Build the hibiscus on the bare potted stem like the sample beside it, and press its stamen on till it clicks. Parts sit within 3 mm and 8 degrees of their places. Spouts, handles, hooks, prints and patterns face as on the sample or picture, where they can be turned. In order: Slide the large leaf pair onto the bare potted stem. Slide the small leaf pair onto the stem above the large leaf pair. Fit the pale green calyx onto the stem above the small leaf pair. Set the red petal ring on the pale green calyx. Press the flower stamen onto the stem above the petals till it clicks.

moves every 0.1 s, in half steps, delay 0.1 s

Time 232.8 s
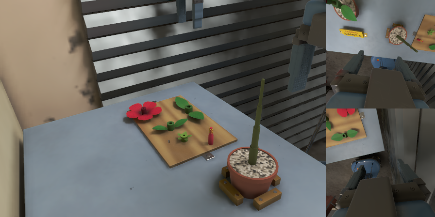C530 R518550466500600500460500592094e594516471 L554550328500600500460500592094e628508355

hold
B502500506
B508499520
B515498537
B521498551
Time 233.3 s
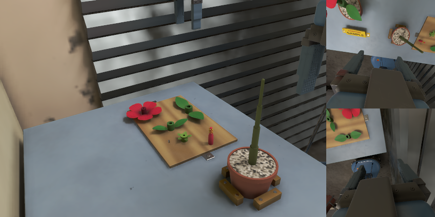C530 R514549456499600500455500589094e589516465 L558549321500600500455500589094e629508352

B524498558
B524498557
B520499550
B514499537
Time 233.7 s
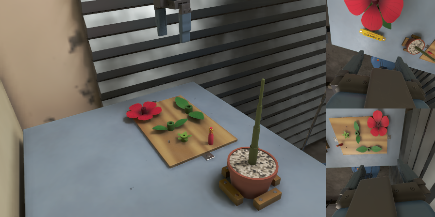C530 R502550423500600500440500580094e575516446 L568550297500600500440500580094e634508341

B507499520
hold
hold
hold
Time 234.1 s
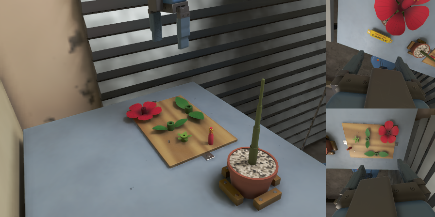C530 R501550417500600500438500578094e573516442 L572550293500600500437500578094e636508339

hold
hold
hold
hold
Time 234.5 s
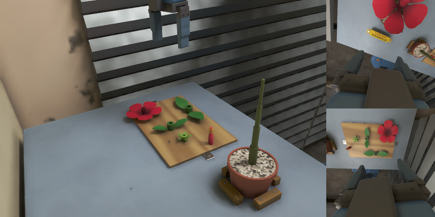C530 R501550417500600500438500578094e573516442 L572550293500600500437500578094e636508339

R502498502 L502498502
hold
R500500502500500500460
R502506500498496502460 L500498504498504502500
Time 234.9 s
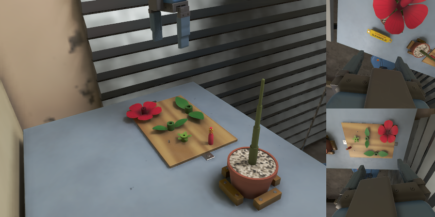C530 R501550417500600500438500578094e573516442 L572550294500600500437500578094e636508339

R504516498495490505460 L499498512495508507500
R508528499491484509500 L499496522490514513500
R512536501486478514500 L500490532488522519500
R514542502484474516460 L500488538488526521500
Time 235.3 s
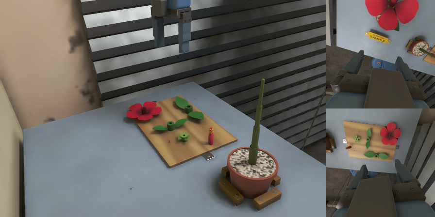C530 R503556417494600493429500570067e579520445 L572549298490599494446500584094e641513344

R516544502484472516466 L499488540487526523500
R514546502482472514500 L500490538489526525500
R512548499480472514500 L500492536489526525500
R512548499480472512500 L498492536491524523500
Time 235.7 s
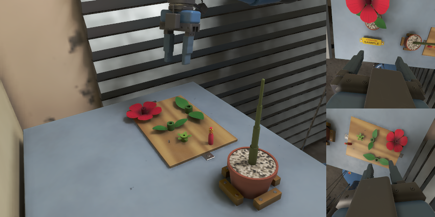C530 R506566417486596477415500553033e590524450 L572546307471595489465500594094e651520353

R514546502480472512500 L500492538493524523500
R514546504479474510500 L500490538493526525500
R516546504479474508500 L500490538495526528500
R516548504479472508500 L502490538497526526500
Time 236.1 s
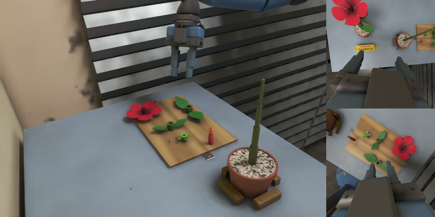C530 R509577417486590459406500534033e596526453 L571544315451587492484500599094e662525359

R514548502477472507500 L502492538497526526500
R512542501479474506500 L500492534499524526500
R510536503481478504500 L500492530501522522500
R508528503486482502500 L501494524500516516500
